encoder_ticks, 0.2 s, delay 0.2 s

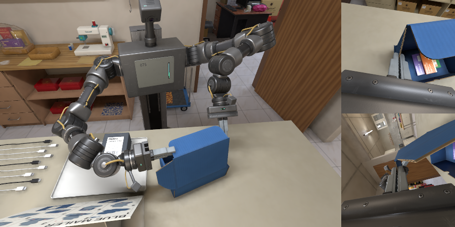R joints 73 29 -56 72 -42 42 -26, 653 -56 1067, 2 100 0, -8 0 -100, 2. L joints 124 30 -115 119 -61 -22 -20, 608 179 1018, 71 -11 -70, -24 -97 -9, 2. Torso joints 630. Base. Camera 969 -145 1544, -71 19 -68, 27 96 -1
2878,2383,1414,2872,1572,2528,1758,2,3461,2394,743,3405,1358,1794,1821,2,630,0,0,2048

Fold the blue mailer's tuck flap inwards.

2875,2385,1303,2835,1744,2627,1333,3,3462,2393,744,3401,1358,1802,1820,3,630,0,0,2048
